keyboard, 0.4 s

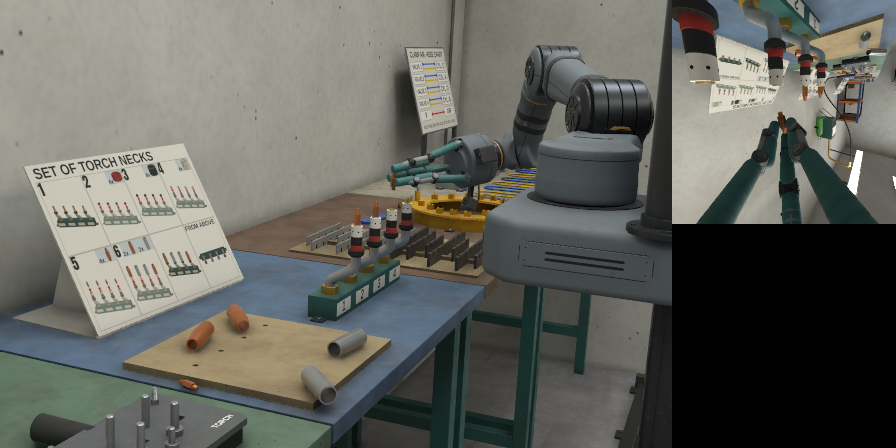R 124 252 1652, -88 13 -47, 43 65 -62, 14. Base. Camera 475, 1 21 98, 100 -3 0

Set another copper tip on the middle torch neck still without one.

> d4 f23 w8 k10 j1 x14
